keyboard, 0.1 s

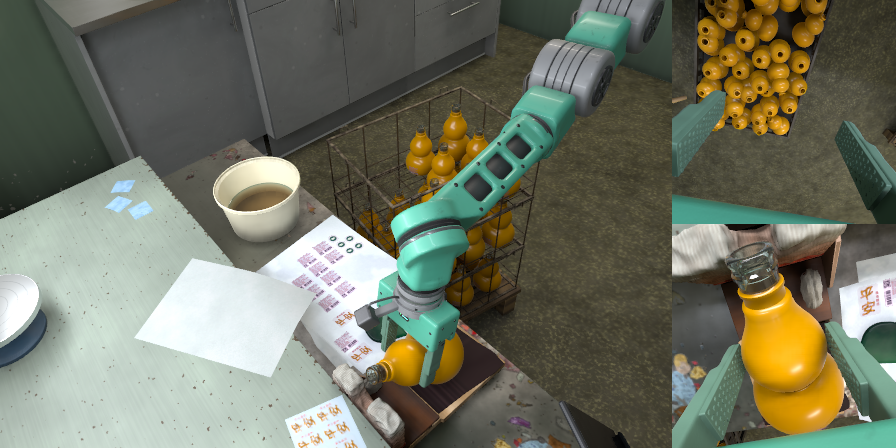R 31 720 450, -14 98 -12, -63 0 77, 72. L 629 638 204, 0 100 0, -59 0 80, 104. Base. Camera 1536, -7 68 73, 99 11 0

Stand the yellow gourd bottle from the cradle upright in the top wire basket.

R> d4 r4 w4 i1 l1 x2
